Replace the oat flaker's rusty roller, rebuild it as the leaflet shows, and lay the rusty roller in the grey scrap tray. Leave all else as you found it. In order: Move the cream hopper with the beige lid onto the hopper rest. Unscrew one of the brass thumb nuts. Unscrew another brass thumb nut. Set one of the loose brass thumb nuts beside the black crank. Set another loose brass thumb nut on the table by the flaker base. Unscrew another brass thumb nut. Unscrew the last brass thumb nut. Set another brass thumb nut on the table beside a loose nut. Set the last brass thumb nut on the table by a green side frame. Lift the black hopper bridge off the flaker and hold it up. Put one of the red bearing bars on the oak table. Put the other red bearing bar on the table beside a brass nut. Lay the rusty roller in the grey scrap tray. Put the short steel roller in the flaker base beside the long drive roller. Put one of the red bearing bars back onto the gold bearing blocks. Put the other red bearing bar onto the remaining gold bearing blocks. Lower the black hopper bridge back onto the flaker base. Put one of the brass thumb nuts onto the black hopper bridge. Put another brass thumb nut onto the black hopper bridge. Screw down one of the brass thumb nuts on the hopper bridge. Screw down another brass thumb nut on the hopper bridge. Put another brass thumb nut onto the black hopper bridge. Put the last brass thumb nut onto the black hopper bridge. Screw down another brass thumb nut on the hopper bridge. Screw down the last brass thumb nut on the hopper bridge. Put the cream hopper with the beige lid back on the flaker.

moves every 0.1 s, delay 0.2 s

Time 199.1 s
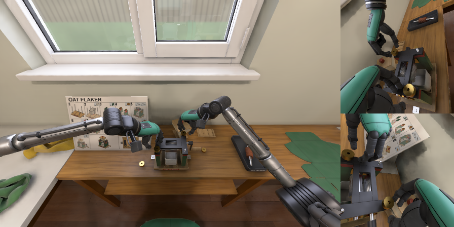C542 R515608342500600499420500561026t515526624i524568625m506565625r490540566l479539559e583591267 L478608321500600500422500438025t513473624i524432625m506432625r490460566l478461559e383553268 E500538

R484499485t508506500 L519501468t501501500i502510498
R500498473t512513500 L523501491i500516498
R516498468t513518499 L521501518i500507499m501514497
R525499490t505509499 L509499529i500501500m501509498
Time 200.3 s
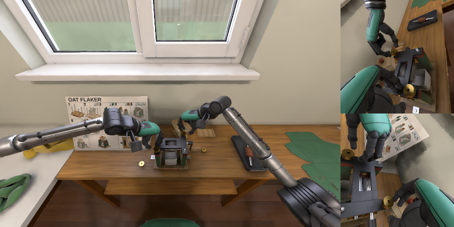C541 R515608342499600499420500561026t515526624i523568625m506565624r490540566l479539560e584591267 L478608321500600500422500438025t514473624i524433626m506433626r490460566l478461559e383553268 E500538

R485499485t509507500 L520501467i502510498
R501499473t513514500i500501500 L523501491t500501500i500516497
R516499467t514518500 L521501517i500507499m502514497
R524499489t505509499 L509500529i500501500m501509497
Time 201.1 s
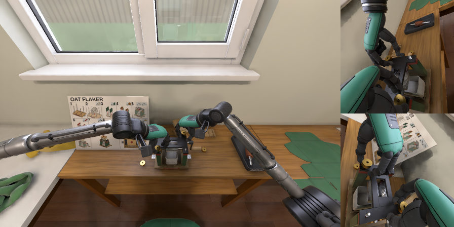C541 R516607334499600501420499560029t518529624i523568625m509578627r490540566l479539560e589592264 L487608320500600500422500438030t519480625i524434625m507435624r490460566l478461559e389556275 E500538

R477502516i497485498m500495499 L471500486t499496500m500499500
R468499502m500501500 L484500474t500499500
R474498491i500499500 L504500470t501501500
R480499488 L515500467
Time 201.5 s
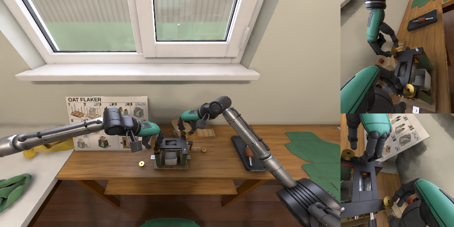C541 R515608342499600500420500561026t515526624i523568625m506565625r490540566l479539560e583591267 L477608321500600500422500438025t514473624i524433625m506432626r490460566l478461559e383553268 E500538

R485500485t509507500 L521501467i503510499e504503505
R501499472t513514500i500501500 L523501491i501517498
R516498467t515519499 L521501517i500507498m501514497
R524499489t506510499 L509500528i499500500m500508498
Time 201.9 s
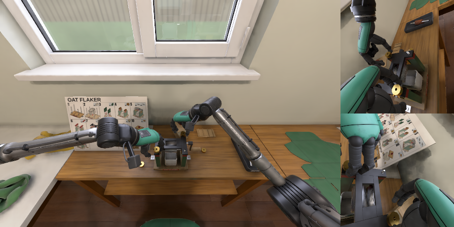C542 R508608338501600500421501561040t505512624i523567625m506568625r490540566l479539560e581592267 L481608311500600501422501437035t515474624i524428626m505420628r490460566l478461559e382554266 E500538

R525501515t499500500 L498500525m500502499
R529501526 L495500524m500499501
R528502527t497496500m497489498 L493500521t495494499i500499500
R504503524t498498500m498485497 L481500504t496491499
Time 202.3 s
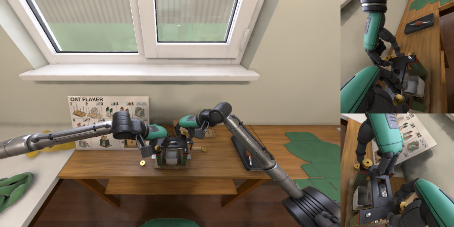C541 R516608334499600501420499560028t518529624i523568625m509577627r490540566l479539560e589593264 L487608320500600500422500438030t519479625i523433625m506434625r490460566l478461559e389556275 E500538

R477502516i497485498m499494499 L471500485t499496500m500499500
R468499501i499493499m500501500 L484499474t501500500
R475498490i500499500 L504499470t501501500
R480499488 L515500467
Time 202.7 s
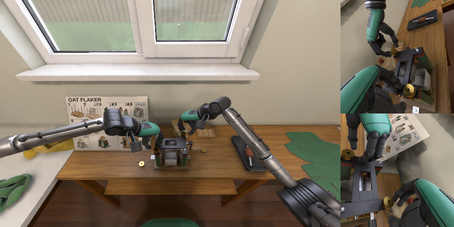C541 R515609342500600500420500561026t515526624i523568625m506565625r490540566l479539560e584591267 L477608321500600500422500438026t514473624i523432625m506432626r490460566l478461559e383553267 E500538

R485499486t509507500 L520501467i502510499
R501498473t513514500i500501500 L523501491i501517498m501505499e514506518
R516499467t513519499 L522501518m502515497e522506529
R525500489t505510499 L510499529i500501500m501509497
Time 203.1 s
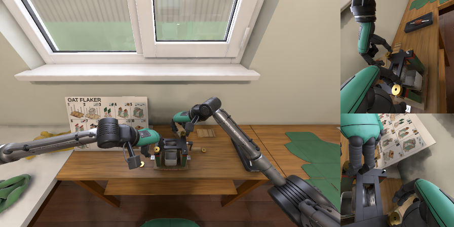C542 R508608338500600500421501561040t506512624i523567625m506568625r490540566l479539560e581592267 L481608311500600501422501437035t515474624i524428626m504420628r490460566l478461559e382555265 E500538

R526501515t499501500 L498500525i500498500m500502499
R529500527t497497501 L494500523m500499500
R528501526m497489498 L493501521t495494499i500498500m500498501
R508502521t498498500m498484497 L486500509t496491499m500498501
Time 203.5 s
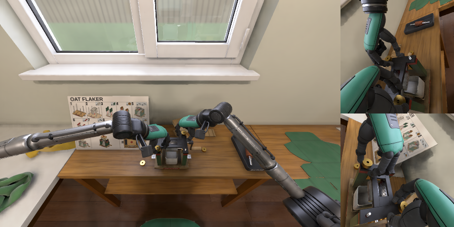C541 R517608335499600501420499560031t517529624i524569625m509580627r490540566l479539560e590592264 L486608321500600500422500438032t519481625i524434625m506434624r490460566l478461559e390556275 E500538

R484503512i497484499m500494499 L479500492
R474500498i498489499m501500500 L489499478t500499500
R476498490i500498500m500503501 L504499469t501501500
R478499491i500502500 L509500466
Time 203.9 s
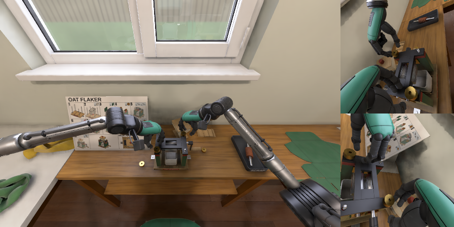C542 R517608340499600500420500560025t515526624i524568625m506565625r490540566l479539560e586591266 L479608322500600500422500438026t514473624i524432625m506432625r490460566l478461559e384554269 E500538

R481500492m500501500 L510501469i500507499
R494500484t504508499 L511502491i500507499m501509498
R509499480t503511499 L511501516i500502500m500513497e513502518
R520499495t501505499 L504500526m500510497
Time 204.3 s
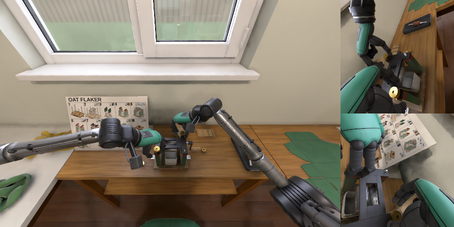C541 R508608337500600500421500561035t513517625i523567625m506568626r490540566l479539560e582592268 L482608311500600501422501438032t515474624i524431625m506421628r490460566l478461559e383555267 E500538

R526500514t500501500 L498500525i500499500
R531501520t499499500 L498500524m500499500
R530500518 L499499522
R513501518m499495499 L491499510m500496501
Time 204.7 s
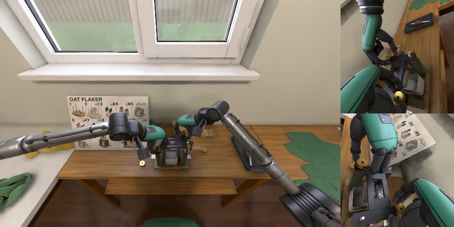C541 R515608336500600501420499560028t516527624i523568625m507573626r490540566l479539560e588592265 L485609319500600500422500438027t516476625i524433625m507436624r490460566l478461559e388555273 E500538

R494501516i499487498m500499500 L484499497
R488499509i500495499 L485500494
Ri500499500 L493500497
Ri500502500
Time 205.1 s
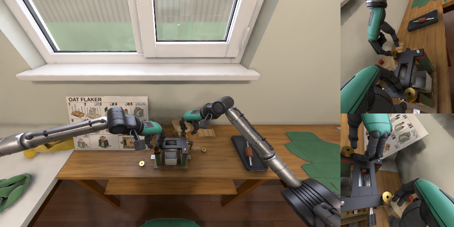C541 R519609343500600500421500561026t515526624i524568625m506567625r490540566l479539560e587590267 L480608323500600500422500438027t515474624i524432625m506432625r490460566l478461559e385554271 E500538

hold
Ri500501500
Rt500499500i500501500m500501500 Lt500501500i500499500m500499500
R496500497t500495500i500505500m500505500 L498499499t500504500i500495500m500496500
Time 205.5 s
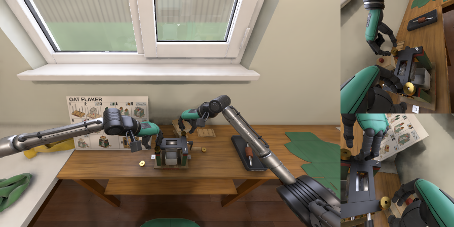C541 R518608344500600500421500561026t515526624i524567625m507567625r490540566l479539560e586590268 L479608323500600500422500438027t515474624i524432625m507432625r490460566l478461559e385554270 E500538

R491500493 L496499498m500496500
R486499490 L500499491
R484499488 L510499479
R482500489 L513499469t500501500
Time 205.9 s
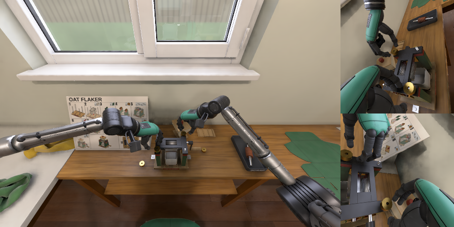C541 R517608342500600500421500561034t515523624i524571625m507571625r490540566l479539560e586590268 L478608322500600500422500438033t515477624i524429625m507429625r490460566l478461559e385554269 E500538

R480501493 L510499465
R487499489e492505497 L509500481i500502500
R502499479t502506500 L512501508m500508499
R516500486t502505500 L508500525m500506499
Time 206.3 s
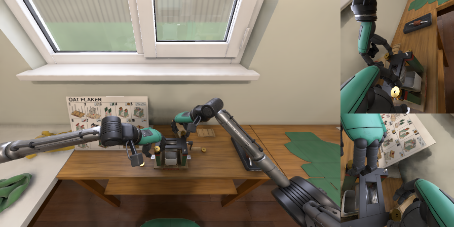C541 R509608338500600500421500561041t513516624i524573625m507572625r490540566l479539560e582592268 L482608312500600501422500438040t515478624i524427625m506421626r490460566l478461559e383555268 E500538

R524500506t501501500 L501500526m500502500
R529500518 L497500523m500499500e503495506
R532500518 L499500523
R516500514i499497500 L492499515
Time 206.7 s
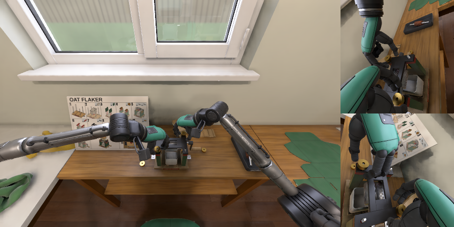C541 R514608335500600501421500561036t515522624i524573625m507573625r490540566l479539560e587593264 L485608318500600500422500438035t515479624i524428625m507429625r490460566l478461559e388556273 E500538

R490500511i498490500 L480499500t500496500
R474499502i499493500 L483499485t500498500
R474499493i500499500 L499499475t500499500
R478500490 L509500469
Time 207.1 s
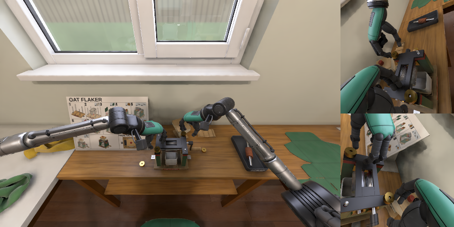C541 R519609341500600500421500561036t515521624i523573625m507573625r490540566l479539560e587591266 L481608323500600500422500438036t515479625i524428625m506427625r490460566l478461559e386554271 E500538

R480500493 L510500466
R488500489 L510501481t500501500
R503499479t500506500 L512501506m500508499
R517500486 L508500524m500507499
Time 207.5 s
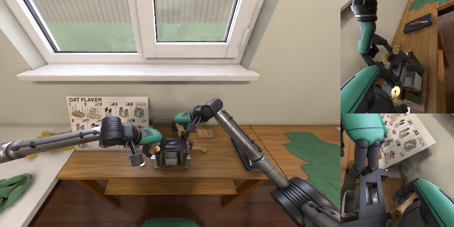C541 R509609338500600500421500561040t515517625i523572625m507573625r490540566l479539560e582592268 L482608312500600501422501438039t515478625i524427625m506421626r490460566l478461559e384555268 E500538

R524499507t500501500 L501499526m500502499
R528499519 L497500524
R532500518 L499500523m500499500e505496508
R517500513 L493499514t499497500
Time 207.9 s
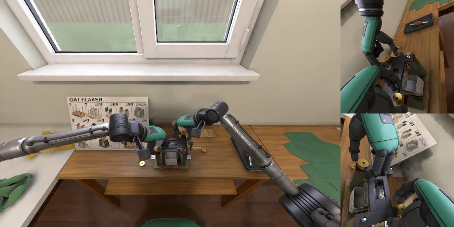C541 R514608335500600501421499561036t515522625i523572625m507573626r490540566l479539560e587593265 L485608318500600500422500438035t515479625i524428625m506429625r490460566l478461559e388556273 E500538

R491501511i498491499 L481499500
R474500503i499494499 L483500485
R474499493i500499500 L498500475
R478499490 L509500468
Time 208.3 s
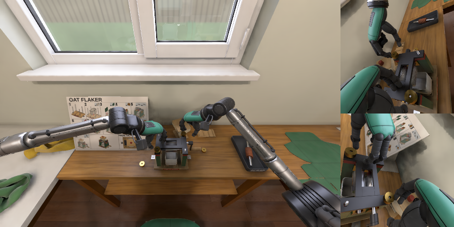C541 R519609341500600500421500561036t515522624i524573625m507573625r490540566l479539560e587591266 L481608323500600500422500438036t515479625i524428625m506428625r490460566l478461559e386554271 E500538

R479500493 L510499465
R488499489 L510500481m500501500
R502499478t502507499 L512501507m500508499
R517500486t500504499 L508500524m500507499
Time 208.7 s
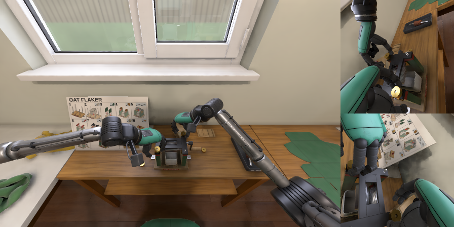C541 R508609338500600500421500561041t515516625i523572625m507573625r490540566l479539560e582592268 L483608310500600500422500438039t515478625i524428625m506421626r490460566l478461559e384555268 E500538

R524500506t500501500 L501499525m500502499
R528500518 L497500524
R531500518 L499500523m500498500
R517499515 L493499514t500498499
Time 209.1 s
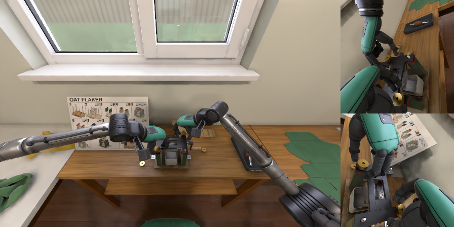C541 R514608335500600501421500561036t515522624i524572625m507573626r490540566l479539560e587592265 L485608318500600500422500438035t515478625i524428625m506429625r490460566l478461559e388556273 E500538

R492500511i498491499 L481499500e487490487
R474500502i499494499 L483500486
R474499493i500499500 L498499475
R478499491 L509500468
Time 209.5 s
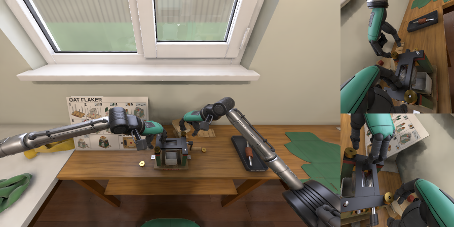C541 R519609341500600500421500561036t515522624i524573626m507573625r490540566l479539560e587590266 L481608323500600500422500438036t515478624i524428625m506428625r490460566l478461559e386555271 E500538

R479500493 L510500466
R488500489i500501500 L510500481
R502499478t502507499 L513501506m501508499
R517499486 L509499524m500506499
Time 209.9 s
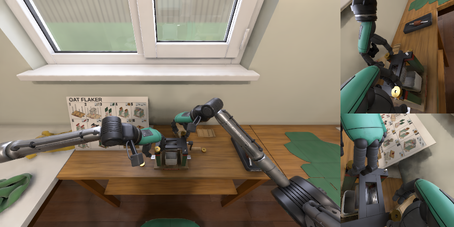C541 R508608338500600500421500561041t514516625i524572625m507573625r490540566l479539560e582592268 L483608310500600500422500438039t515479624i524428625m506421626r490460566l478461559e384555268 E500538

R524500506t500501500 L501499525m500502499
R528500519 L497500523m500500499
R531500518 L499501523m500499500
R521499517 L494500516
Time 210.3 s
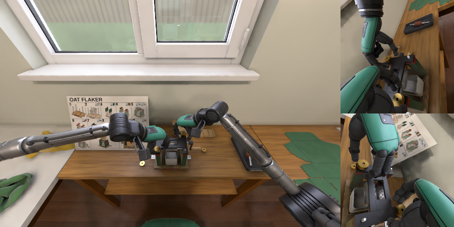C541 R514608335500600501421500561036t515522624i524572625m507573626r490540566l479539560e588592265 L485608318500600500422500438035t515479624i524428625m506429625r490460566l478461559e388556273 E500538

R500500517i498491499 L485499502t500497500
R488492512 L482491495
R491479506i500499500 L489480496
R506480499e501497503 L489480497
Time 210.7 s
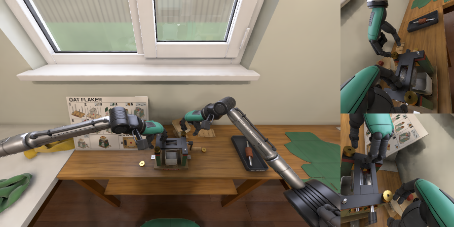C541 R520609342500600500421500561036t515522624i523573625m507573625r490540566l479539560e588590266 L482608324500600500421500438036t515479624i524428625m506428625r490460566l478461559e387555272 E500538

R523494494 L480493495
R535513492 L473511493
R539529491 L471529491
R538540491 L474542492e489500479
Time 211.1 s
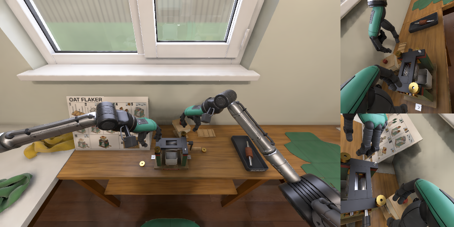C541 R523603343500600500421500561036t515522624i523572625m507573625r490540566l479539560e589589268 L476603322500600500422500438035t515478624i524428625m506428625r490460566l478461559e383551267 E500538

R535545491 L478548494
R529546493 L484548496
R523545495 L490546497
R515537497 L495536498
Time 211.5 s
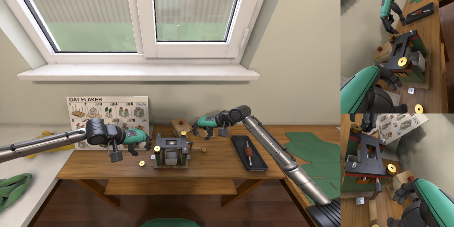C541 R538618339500600500421500561036t515522624i523572625m507572625r490540566l479539560e598590255 L465618319500600500421500438035t515478624i524428625m506428625r490460566l478461559e378552258 E500538

R507525498 L498523499
R501512499 L500512500
hold
hold
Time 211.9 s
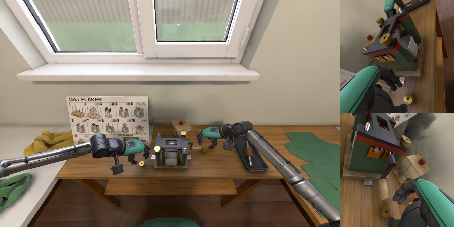C541 R545633338500600500420500561036t515522624i523572625m507572625r490540566l479539560e599591248 L461633318500600500421500438035t515478624i524428625m506428625r490460566l478461559e379556257 E500538

R499501500 L500500500
R499508499 L500507499
R500515498 L499515499
R500518498 L499518499
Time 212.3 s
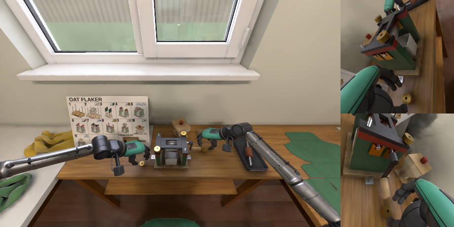C541 R545635338500600500421500561036t515522624i523572625m507572625r490540566l479539560e599592248 L462635318500600500421500438035t515478624i524428625m506428625r490460566l478461559e379557258 E500538

R500517499 L500517499
R499510500 L500510500
hold
L500500500
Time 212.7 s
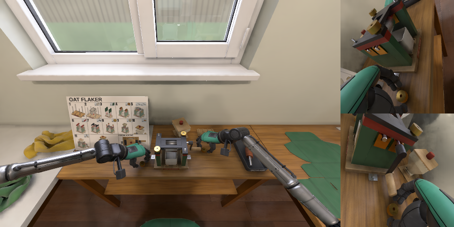C541 R545642337500600500420500561036t515522624i523572625m507572625r490540566l479539560e598593247 L461641318500600500422500438035t515478624i524428625m506428625r490460566l478461559e380559258 E500538

hold
Rt500503500i500497500m500497500 Lt500498500i500503500m500502500
Rt500505500i500495500m500495500 Lt500495500i500505500m500504500
Ri500495500m500495500 Li500505500m500504500
Rt500505500i500495500m500495500 Lt500496500i500505500m500504500
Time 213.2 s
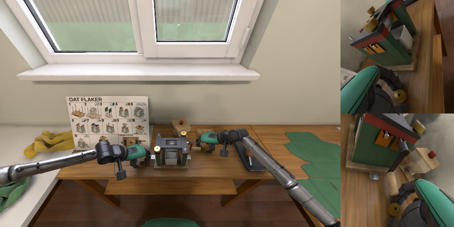C541 R545642337500600500420500561033t515523624i523570625m507571625r490540566l479539560e598593247 L461643317500600500422500438033t515478624i524429625m506429625r490460566l478461559e380560258 E500538

Rt500504500i500495500m500495500 Lt500496500i500505500m500504500
Rt500504500i500495500m500495500 Lt500496500i500505500m500504500
Rt500502500i500495500m500495500 Lt500496500i500505500m500504500
Rt500499500i500500499m500495500 Lt500501500i499500500m500504500
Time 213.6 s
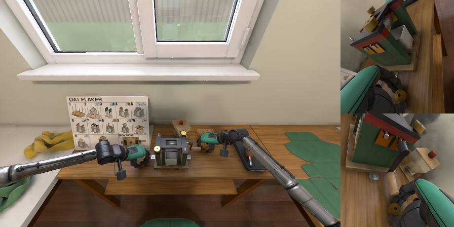C541 R545642337500600500420500561021t515528625i524564626m507564625r490540566l479539560e598593247 L461643318500600500422500438022t515472624i524436626m506435625r490460566l478461559e380560258 E500538

Rt500504499i500497499m500498499 Lm500504501
Rt501513497i499494498m499496498r500500498l500501498 Lm500505500
Rt502520494i499491498m499494497r500500497l500500497 Lt500495499i500504499m500501499
Rt501516495i499493498m499495497 Lt501489498i500506499m500502498r500500498l501499498
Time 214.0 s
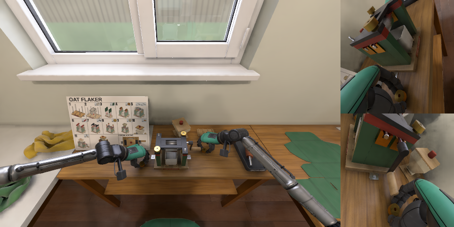C541 R545642337500600500420500561020t515528625i524563625m507561625r490540566l479539560e598593247 L461642318500600500422500438021t515473625i523436626m506438626r490460566l478461559e380560258 E500538

R500498500i499492498m500494498r500500497l501500497 L500498500t501488497i500506498r500500497
R500489500t501514496i498491497r500500497 L500488500t501488497i499506498m500504498l501500497
R500477501m500494498l501501498 L500476500t501487497i499508498m500505498r500500497l501500498
R497467505r500500497l500500498 L501466501m500506498r500500497l500500498
